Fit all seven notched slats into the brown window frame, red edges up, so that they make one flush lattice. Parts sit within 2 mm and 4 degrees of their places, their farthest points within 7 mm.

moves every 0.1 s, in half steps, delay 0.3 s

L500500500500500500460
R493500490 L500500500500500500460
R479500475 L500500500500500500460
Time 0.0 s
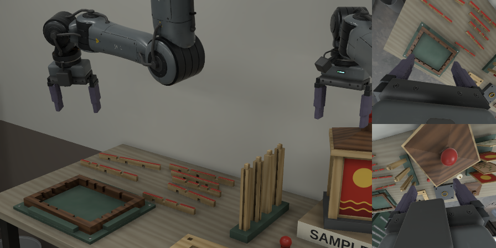C518 R587590529500600500578500438094e585547439 L430596573508597521597497477094e495549507

R463500454
R448500433 L500500500500500500460
R438502420 L500500500500500500467
R437502418
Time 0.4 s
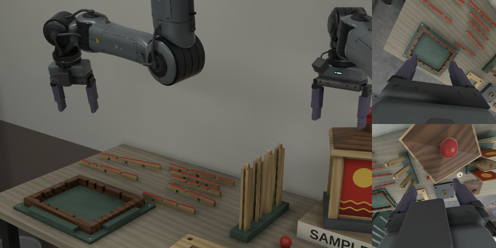C518 R584590525500600500578500438094e585548436 L431596573508597521597497477072e495549507

R437500418
R435500418
R435500418
R435500418
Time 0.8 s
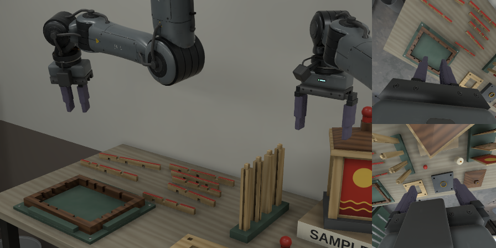C518 R571590507500600500578500438094e585550421 L431596573508597521597497477032e494549507

R437502418
R438502422
R450500437
R464500456
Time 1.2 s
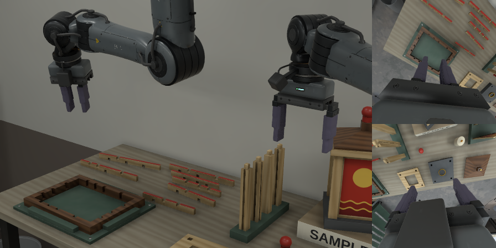C518 R556590489500600500578500438094e590549408 L431596573508597521597497477032e494549507

R479500475
hold
hold
hold
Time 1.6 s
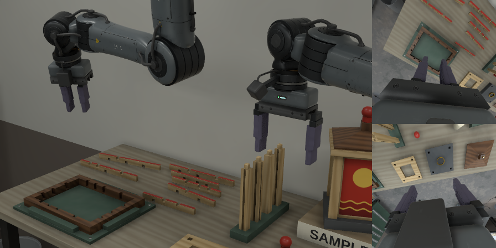C518 R546590476500600500579500438094e597547403 L431596573508597521597497477032e494549507

R500500500
hold
L502498506500504502500
L503494514502510504500
R500500500 L507490522502518506500
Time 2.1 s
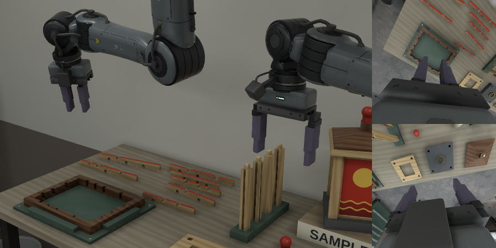C518 R546590476500600500578500438094e597547402 L431596573508597521597497477032e495549507

L512486531502526508500
L516484539503532510500e484500505
L519482545503538510500e481500509
L525480552503544514500e481500509
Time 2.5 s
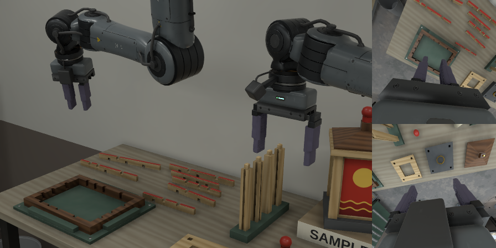C518 R546590476500600500578500438094e597547402 L431595576507597521595500470032e494549507

L533478554503550516500e482500507
L541478556503556518500e480500507
L549480557503562520500e477500509
L557482553501568522500e475498509
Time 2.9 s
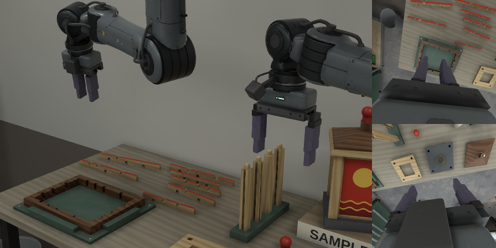C518 R545590476500600500578500438094e597547402 L436591586504598522582509444032e490549508

L563484550499574522500e474498506
L569488546499578524500e473498508
L576490540498582528500e472496506
L580492535496588530500e469494508
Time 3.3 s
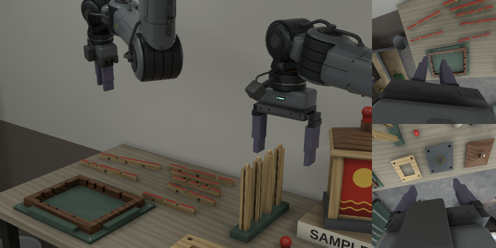C518 R546590476500600500578500438094e597547402 L447586599499598522544520413032e484548509

L582494529494594532500e469494510
L583496523494598534500e467492512
L581492519494604538500e463490518
L579488517492610542500e461486522
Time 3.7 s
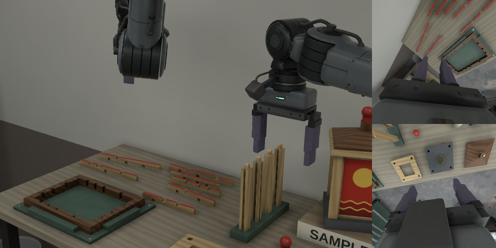C518 R546590476500600500578500438094e597547402 L463584608492597522478520404032e477547511

L576490510491612544500e463484524
L570500498489610543500e463484522
L565510484485606545500e463484520
L556518475481604547500e461480518
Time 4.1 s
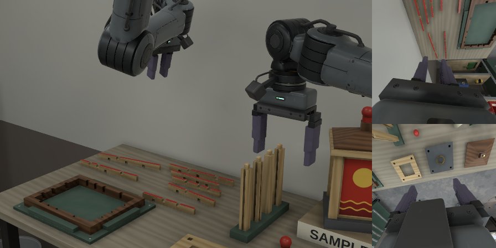C518 R546590476500600500578500438094e597547402 L482582612482595527413498451032e468545515

L546526467479602549500e463480518
L536532458477596547500e465480516
L527538451475592547500e467480514
L517540447475586547500e467478512
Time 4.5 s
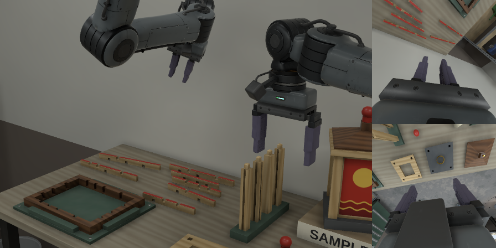C518 R546590476500600500578500438094e597547402 L496584609474590535413463532032e459541520

L505540444475580545500e467478512
L495540444474576541500e471480510
L489540445474568539500e475482509
L485536447476562537500e475480509
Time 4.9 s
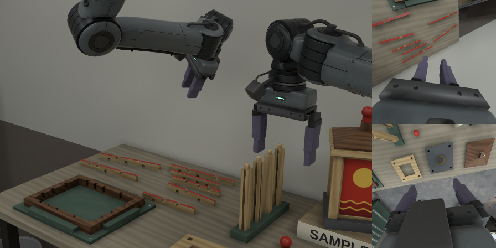C518 R546590476500600500578500438094e597547402 L502592599468586539473452583032e451536524

L481532451478554533500e478482507
L477528455480546529500e482486505
L478524461483540525500
L480520469485534521500
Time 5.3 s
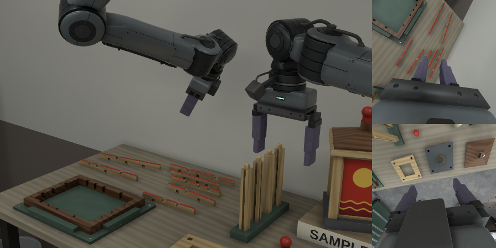C518 R546590476500600500578500438094e597547402 L500601587463583542535470589032e445531527

L483514475487526517500
L487510481489518511500
L493506490494510506500
L496504494
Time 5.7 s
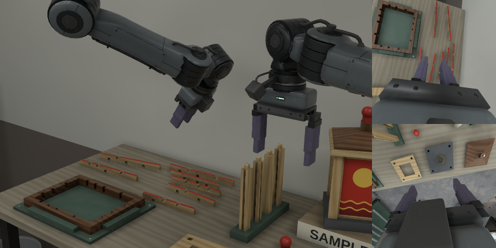C518 R546590476500600500578500438094e597547402 L495606578460581543565492575032e441527529

hold
L500500500500500500500
hold
hold
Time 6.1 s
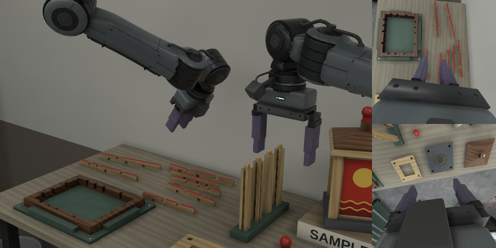C518 R546590476500600500578500438094e597547402 L493608575460581542572500569032e439526528

B506500504
B520499514
B535498524
B546497532
B549498534
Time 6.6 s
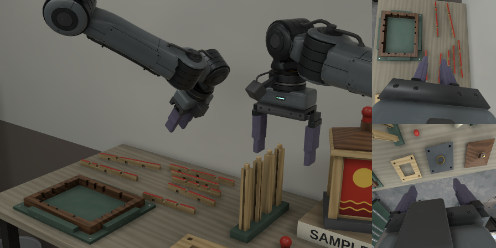C518 R546590477500600500579500439094e598547403 L493608575459581542572500570032e440526528

B544498531
B532498523
B516499511
hold
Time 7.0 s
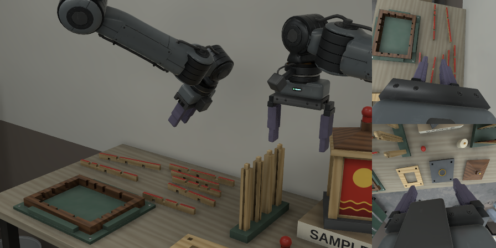C518 R557590494500600500585500447094e614547423 L494608587456581538565500576032e445526534

hold
hold
hold
hold
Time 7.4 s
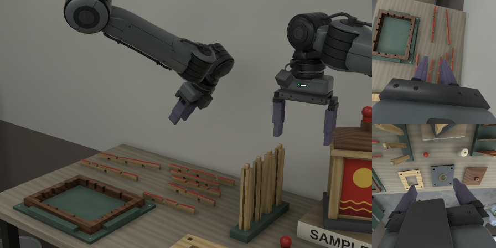C518 R559590499500600500586500449094e621547434 L494608591454581536562500578032e447526537

hold
R500504500 L500504500
R500516500e500516500 L500516500e500516500
R500530500e500532500 L500530500e500532500
R500540498e500540500 L500540500e500540500
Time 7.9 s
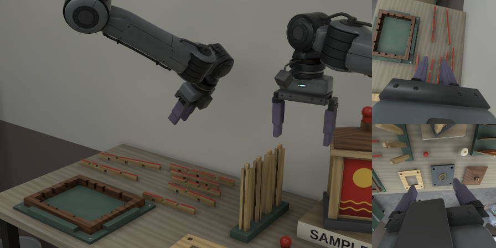C518 R559590499500600500586500449094e620547434 L494608591454581537562500578032e447526537

R500548500e500540498 L500550500e502544498
R500550500e500540498 L500550500e502544498
R500544500e500540500 L500542500e500540500
R500538500e500540500 L500536502e500538500
